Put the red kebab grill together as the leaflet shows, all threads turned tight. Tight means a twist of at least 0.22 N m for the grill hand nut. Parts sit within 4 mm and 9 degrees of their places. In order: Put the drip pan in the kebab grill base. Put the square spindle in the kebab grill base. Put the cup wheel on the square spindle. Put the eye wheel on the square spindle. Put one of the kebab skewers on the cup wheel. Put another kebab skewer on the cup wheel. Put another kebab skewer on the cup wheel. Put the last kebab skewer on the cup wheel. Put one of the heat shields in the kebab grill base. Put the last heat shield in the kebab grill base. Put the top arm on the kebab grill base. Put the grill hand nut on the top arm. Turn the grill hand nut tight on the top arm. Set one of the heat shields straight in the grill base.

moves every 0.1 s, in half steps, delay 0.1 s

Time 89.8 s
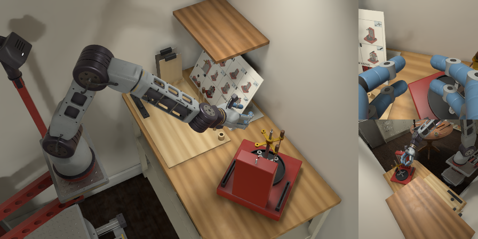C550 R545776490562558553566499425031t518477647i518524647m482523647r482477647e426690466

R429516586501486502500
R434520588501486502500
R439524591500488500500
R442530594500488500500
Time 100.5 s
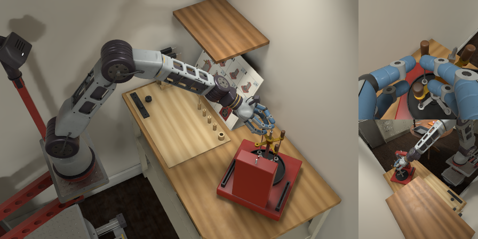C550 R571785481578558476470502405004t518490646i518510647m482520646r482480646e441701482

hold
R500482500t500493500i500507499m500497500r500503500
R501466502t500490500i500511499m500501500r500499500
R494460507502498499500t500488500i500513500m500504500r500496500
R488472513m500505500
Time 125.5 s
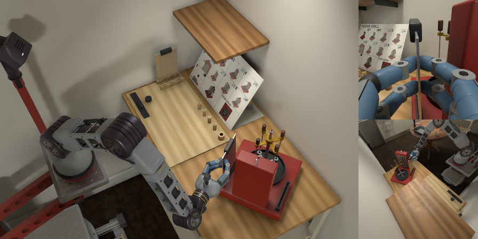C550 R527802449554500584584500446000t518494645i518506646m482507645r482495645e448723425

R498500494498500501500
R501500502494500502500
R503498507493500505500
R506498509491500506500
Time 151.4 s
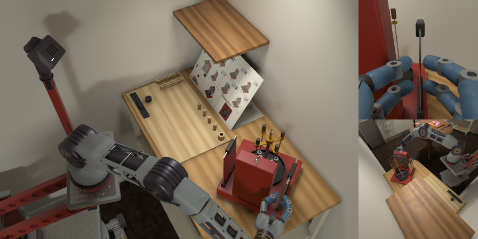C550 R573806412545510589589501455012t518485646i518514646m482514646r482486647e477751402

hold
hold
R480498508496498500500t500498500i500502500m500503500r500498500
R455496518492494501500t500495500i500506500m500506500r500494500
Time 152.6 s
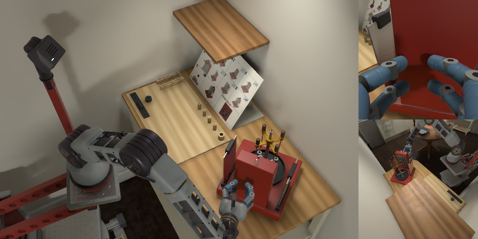C550 R538803425533526591594493468024t518479647i518520646m482520646r482480647e463720409

R411500569481484501500
R415502574483484500500
R421504578483484500500
R426506580481484501500
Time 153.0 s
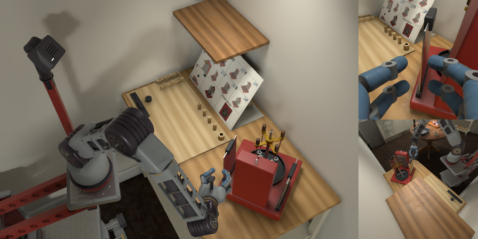C550 R517803441523538589597489479024t518479647i518520646m482520646r482480647e452704420

R433510586481484501500
R436512589483486500500
R440514594484486502500
R445514595482486503500
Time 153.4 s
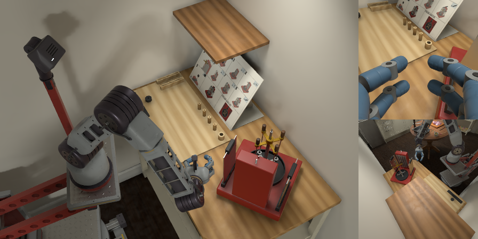C550 R503806459515549586599487490024t518479647i518520646m482520646r482480647e446695433

R447514596481486501500
R447514596483486500500
R447514596483486500500
R447516596483486500500
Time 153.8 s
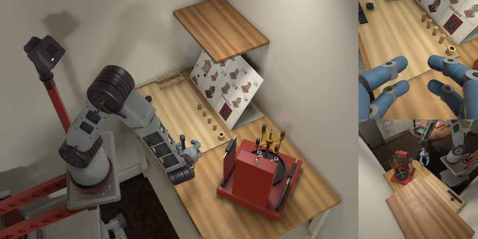C550 R493809476507559580599487501024t518479647i518520646m482520646r482480647e442690443

R448516598483488500500
R448516598486488501500
R447514596485488500500
R449516595483486500500
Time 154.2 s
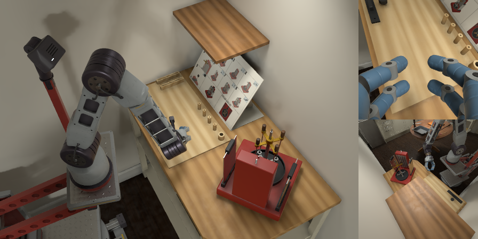C550 R480813499499569572599488512024t518479647i518520646m482520646r482480647e435685459

R448516598483486500500
R450516597485488500500
R447516596485488500500
R449518595486488501500
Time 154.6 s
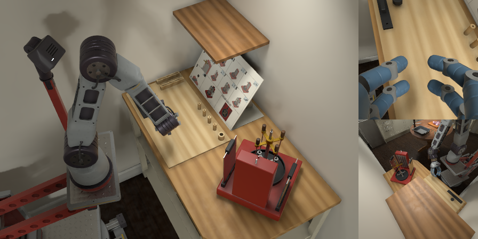C550 R469816519493578563597490523024t518479647i518520646m482520646r482480647e430684471

R447518596486488501500
R447518594486488501500
R445518595487488499500
R445518595487490499500
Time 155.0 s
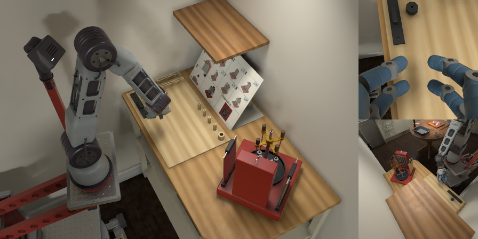C550 R459820536488584554595493531024t518479647i518520646m482520646r482480647e427684480

R445518595487490501500
R444518593487490501500
R442520594487490501500
R441520592489490500500
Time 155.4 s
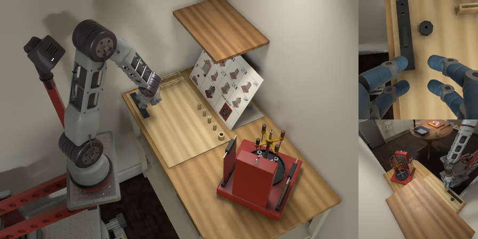C550 R447824556485589544592497539024t518479647i518520646m482520646r482480647e424687493

R450528580492492501500
R459536565494494500500
R473540545496496500500
R485536527
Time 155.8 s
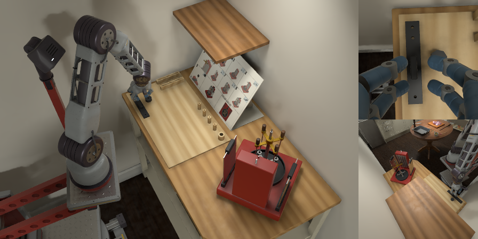C550 R435831572482592536590500544024t518479647i518520646m482520646r482480647e422692507

R495522510500500500500
hold
hold
R495514498
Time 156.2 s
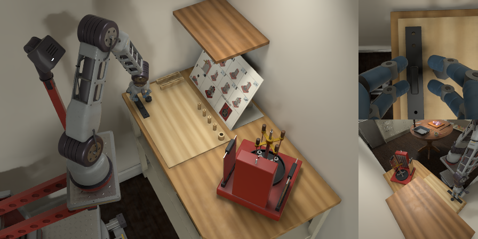C550 R433836576483592535589500545024t518479647i518520646m482520646r482480647e423695512

R488530496
R485540500
R487542505
R492540507
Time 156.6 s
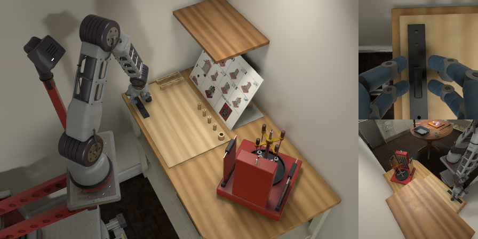C550 R431842576482592535589500545024t518479647i518520646m482520646r482480647e424699518

R496532506
R497516503
R499506503
hold
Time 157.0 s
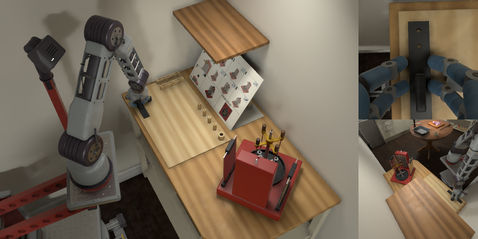C550 R430847577482592535589500545024t518479647i518520646m482520646r482480647e425702521

hold
Rm500486497r500514497
Rm500484494r500516494
Rm500484494r500516494
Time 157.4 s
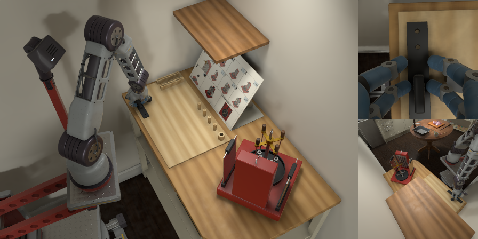C550 R430847577483592535589500545024t518479647i518520646m482517646r482483646e425702522

Rm500483493r500517493
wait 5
R499478498
R499454498
R506438493500496496500
R515438488502492488500
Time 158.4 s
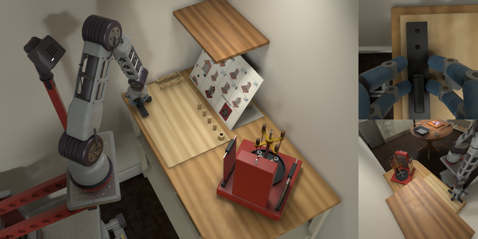C550 R430843577483592535589500545024t518479647i518520646m482517646r482483646e423699518

R525446477504486477500
R537456468505480470500
R546462463505476464500
R550462457504476460500
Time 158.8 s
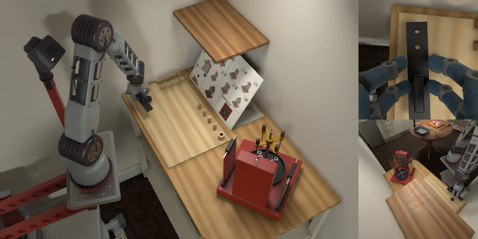C550 R437830571494593537582483555024t518479647i518520646m482517646r482483646e418689504

R550460457500474457500
R549462459497476460500
R536474471496482469500
R522486480497490482500
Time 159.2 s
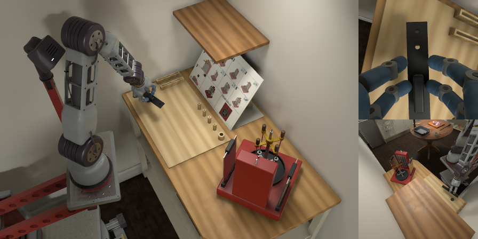C550 R446823564512591539565463567024t518479647i518520646m482517646r482483646e414685495

R515492488497494488500
R515492488497494488500
R512490491498494490500
R508492493500496494500
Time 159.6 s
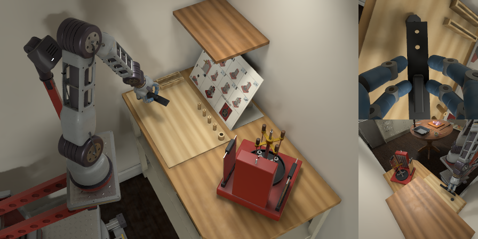C550 R451820561521590539555457571024t518479647i518520646m482517646r482483646e413683491

R505496496499498496500
R503498497499498498500
R502500499
hold
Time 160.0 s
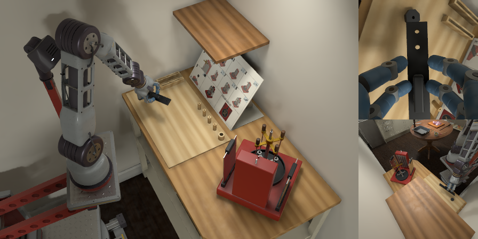C550 R452819560522589539552456573024t518479647i518520646m482517646r482483646e412683491

hold
hold
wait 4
R510496492499496492500
R519492482496492484500
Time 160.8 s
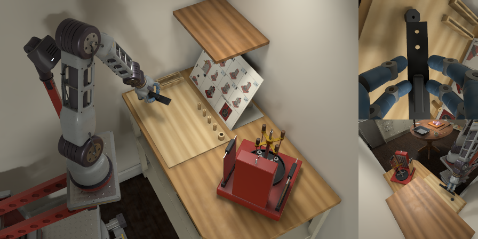C550 R452819560522589539552456573024t518479647i518520646m482517646r482483646e412683490

R530486473494488479500
R539482468492486473500
R544480464488484468500
R545480461485484467500
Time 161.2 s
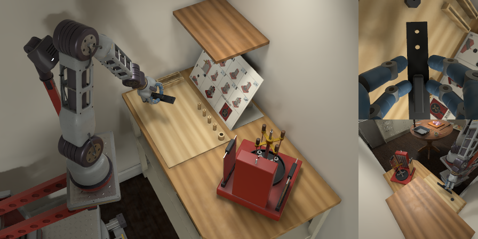C550 R460816554533586538537451579024t518479647i518520646m482517646r482483646e411682486

R545480461483484468500
R546478463483484468500
R546480465479486469500
R546480463478488470500
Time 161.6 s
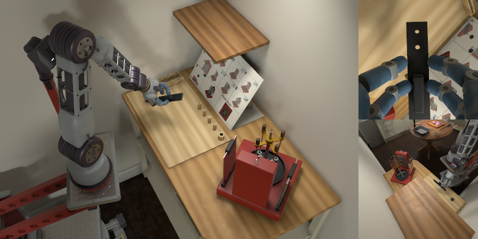C550 R470811546549581533516455588024t518479647i518520646m482517646r482483646e410681482

R544480464476488473500
R542478464473490474500
R543480466472490477500
R541480467470492478500
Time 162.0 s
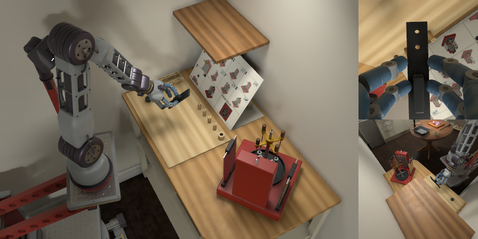C550 R478807540560576525502467594024t518479647i518520646m482517646r482483646e410680481

R541482469469492480500
R538482470465492482500
R538482470464494484500
R536482471463494487500
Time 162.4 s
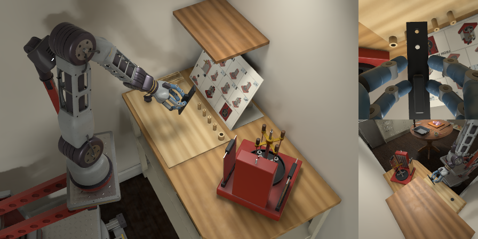C550 R487803533569571513492489599024t518479647i518520646m482517646r482483646e411681481

R537484473463494489500
R535484473462496491500
R534484472462498496500
R534482472463498498500
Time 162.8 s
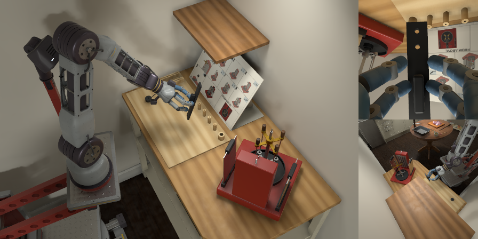C550 R495799526575566498488517598024t518479647i518520646m482517646r482483646e413681483

R533482470463498498500
R535482469461500500500
R537480468461502505500
R537480468462502506500
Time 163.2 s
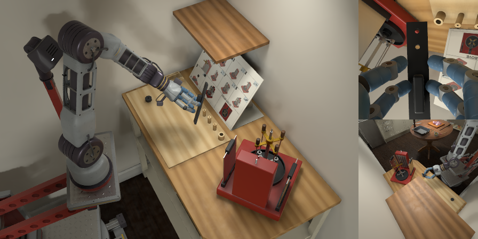C550 R503796520576562481487542590024t518479647i518520646m482517646r482483646e416683486

R534480467463504510500
R536480465464506512500
R536478465465506516500
R537480462467506519500
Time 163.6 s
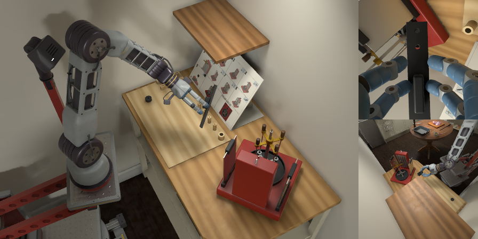C550 R511791511570559461485566574024t518479647i518520646m482517646r482483646e422685489

R537478462470508522500
R539478461471508524500
R540476459474508527500
R541476456478508530500
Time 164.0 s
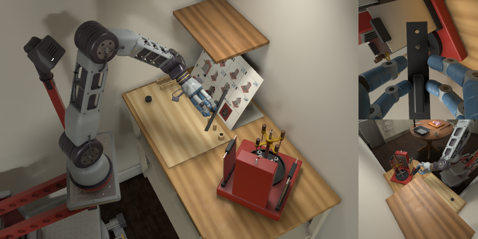C550 R519786503558560444476577559024t518479647i518520646m482517646r482483646e429687490

R540476454482510531500
R540474454485510534500
R541474452488508535500
R543472451493508537500
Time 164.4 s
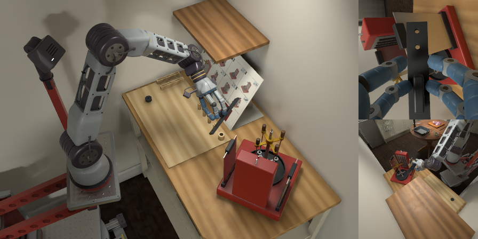C550 R526782494541563434464578552024t518479647i518520646m482517646r482483646e435690489

R542472449498506537500
R542472447502504538500
R542472447506502536500
R543472445509502535500
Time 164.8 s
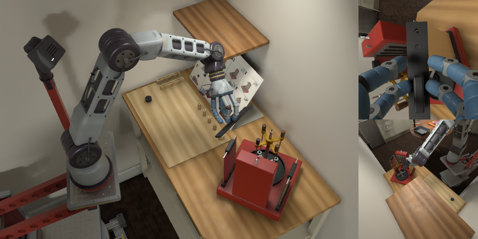C550 R535776481518571432444565552024t518479647i518520646m482517646r482483646e447694485

R541470445513500534500
R539472446516496535500
R536474449519492531500
R535476452521490531500
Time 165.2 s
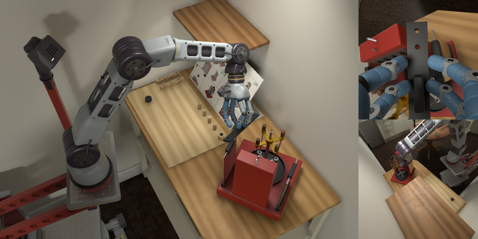C550 R542771472501578438432546556024t518479647i518520646m482517646r482483646e454698481

R531476453524488527500
R531478453525486525500
R529476454527484519500
R529480459526482518500
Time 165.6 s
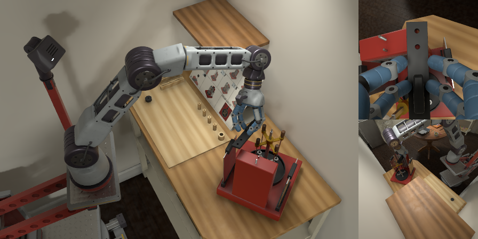C550 R549765461488587453419519555024t518479647i518520646m482517646r482483646e465704472

R525484465523484515500
R519494473518488512500
R512504482511492506500
R506512489506496504500
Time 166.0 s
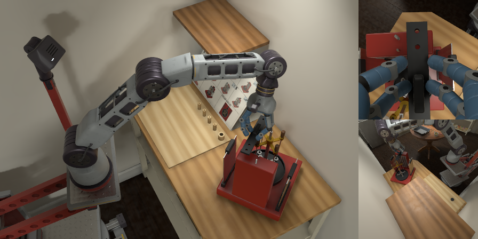C550 R554763455483592464413503549024t518479647i518520646m482517646r482483646e470709468

R502510495
hold
hold
hold
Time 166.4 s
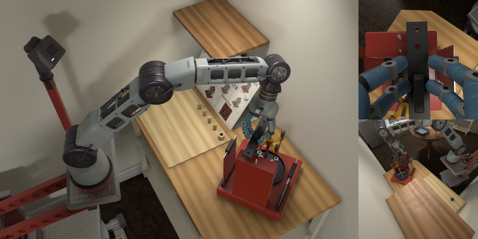C550 R555765454482592466412500547024t518479647i518520646m482517646r482483646e471710467

hold
hold
hold
R499500503
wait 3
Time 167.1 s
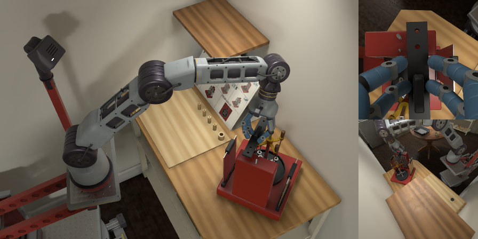C550 R555765454482592466412500547024t518479647i518520646m482517646r482483646e471710467

R502500499
R506500498
R509502494
R509502494
R509502494
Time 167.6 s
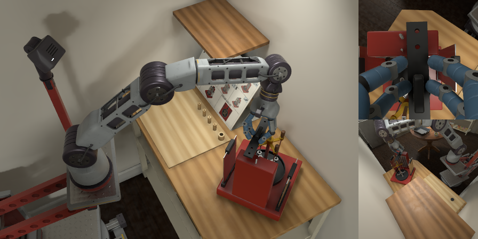C550 R556765453482592466412500547024t518479647i518520646m482517646r482483646e473711466

R510502494
R510504494
R510502494
R510502494
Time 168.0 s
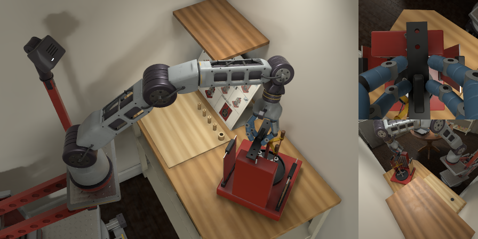C550 R558766452482592466412500547024t518479647i518520646m482517646r482483646e475714466

R510502494502502499500
R510502494
R510502494
R510502494
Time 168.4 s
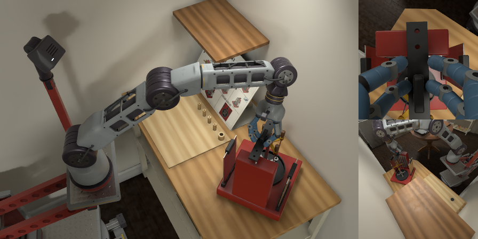C550 R560766451482593467412500548024t518479647i518520646m482517646r482483646e477717465

R510502494
R509504494
R506506498
R502504499
